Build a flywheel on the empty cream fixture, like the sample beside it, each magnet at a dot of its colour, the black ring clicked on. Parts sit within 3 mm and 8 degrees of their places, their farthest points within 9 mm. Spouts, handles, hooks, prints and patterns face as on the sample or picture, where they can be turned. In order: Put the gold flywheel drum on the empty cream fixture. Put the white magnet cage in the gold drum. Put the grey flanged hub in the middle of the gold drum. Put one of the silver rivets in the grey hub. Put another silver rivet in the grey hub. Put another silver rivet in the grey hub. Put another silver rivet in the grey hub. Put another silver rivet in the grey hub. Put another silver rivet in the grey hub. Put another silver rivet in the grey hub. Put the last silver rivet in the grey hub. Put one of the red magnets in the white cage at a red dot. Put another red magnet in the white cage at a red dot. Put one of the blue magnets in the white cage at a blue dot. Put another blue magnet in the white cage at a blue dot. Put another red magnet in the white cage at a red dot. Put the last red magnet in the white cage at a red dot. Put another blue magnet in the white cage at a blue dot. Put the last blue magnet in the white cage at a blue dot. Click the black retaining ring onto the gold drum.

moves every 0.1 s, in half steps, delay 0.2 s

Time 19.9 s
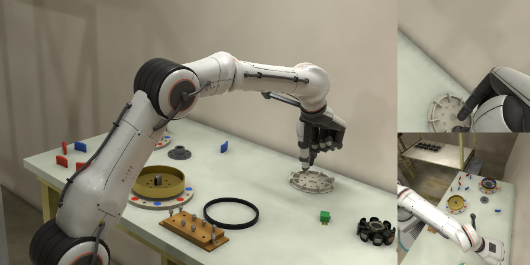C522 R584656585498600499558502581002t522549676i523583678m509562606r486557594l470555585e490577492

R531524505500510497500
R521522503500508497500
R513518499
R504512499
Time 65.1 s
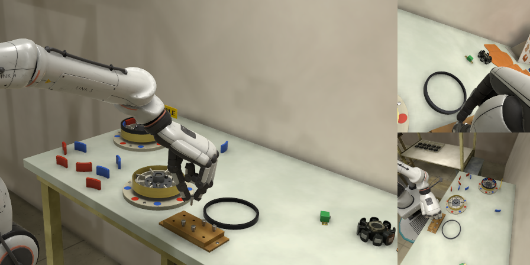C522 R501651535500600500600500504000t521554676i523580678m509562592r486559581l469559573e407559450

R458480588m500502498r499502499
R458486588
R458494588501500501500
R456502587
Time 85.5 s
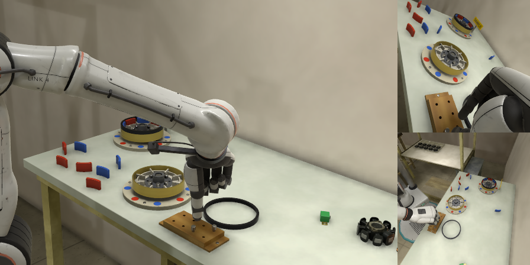C522 R506657518500600502498498600005t521547676i522586678m509562605r486557594l470556585e417559460

hold
hold
hold
hold
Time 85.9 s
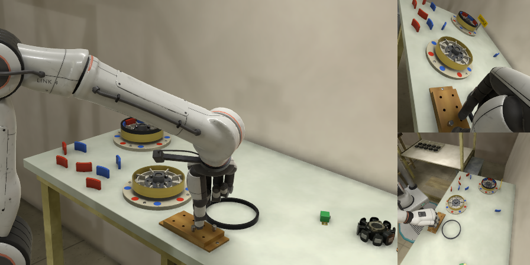C522 R507660516499600500497500600005t521547676i522586678m509562605r486557594l470556585e420559461

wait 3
R492504499
R486508499
R486514499
R490518498t500501500i500499500
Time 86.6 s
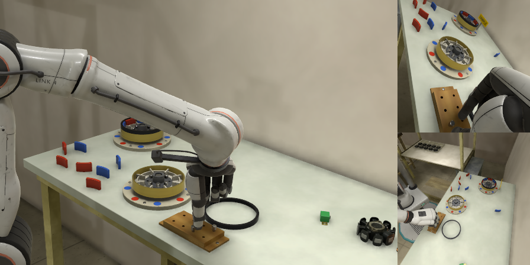C522 R506661516499600500497500600005t521547676i522586678m509562605r486557594l470556585e419559460

R496518498t500504500i500497500
R497514500
R499508499t500503500i500496500
Rt500503500i500496500
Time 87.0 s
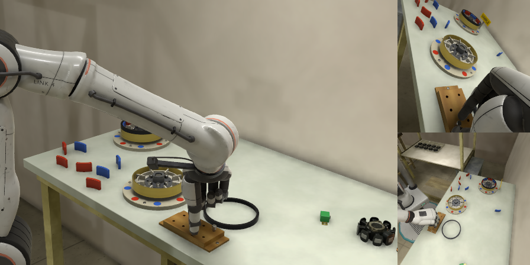C522 R504665516499600500497500600001t521550676i522583678m509562605r486557594l470556585e419559460

Rt500503500
Rt500499500i500499500
Rt500503499i501496499m500500499r500500499l500500499
Rt501508497i502491497m500499495r500500496l500500496
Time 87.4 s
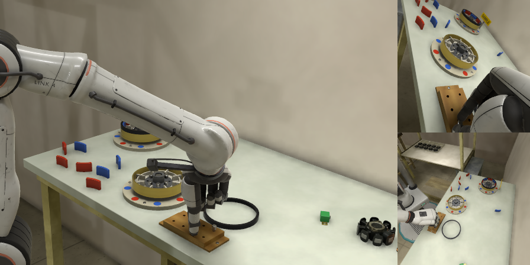C522 R504665516499600500497500600000t521552677i522582678m509562605r486557594l470556585e419559460

R499498499t501512497i502488496l501500496
R499484499t501511497m500500495r500500496l501501496
R499466501m500500495r500500496l501501496
R495452518r500500496
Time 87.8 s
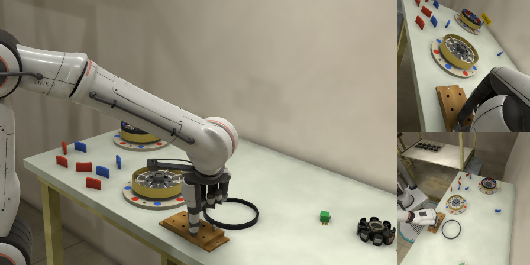C522 R504665516499600500497500600000t521553676i523580678m509561601r486557590l470556581e419559460

R488446537m500500496r500501496l500501497
R479452564m500500496r500501496l500501497
R472464586
R468478600m500500496r499501496l500501497
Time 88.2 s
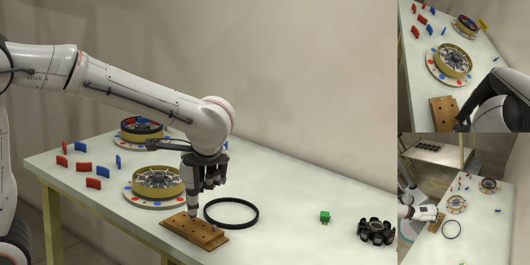C522 R503655522500600499497501600000t521553676i523580678m509562596r486558585l470557577e416559460

R470488602
R470494602m500501497r499502498l500501498
R468498600
R468504600m500502498r500502499l500501499
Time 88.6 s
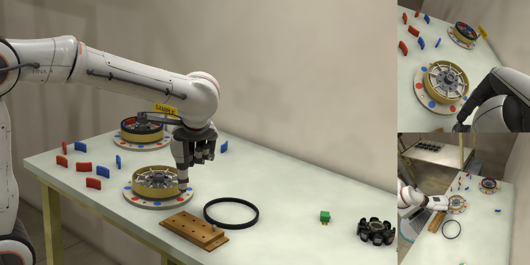C522 R496651543499600498497502600000t521553676i523580678m509562591r486559581l469558573e416559461

R470510596
R475518581
R482522558
R490522531
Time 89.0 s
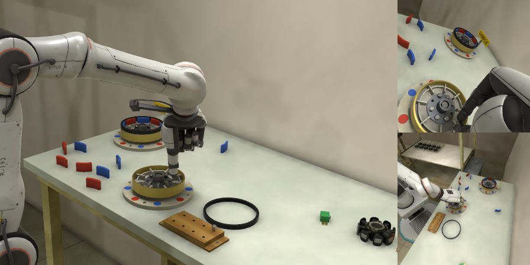C522 R490652564499600498496502600000t521553676i523580678m509565589r486561580l469560572e421559466

R495516512
R500508500
hold
R500500497503500500500
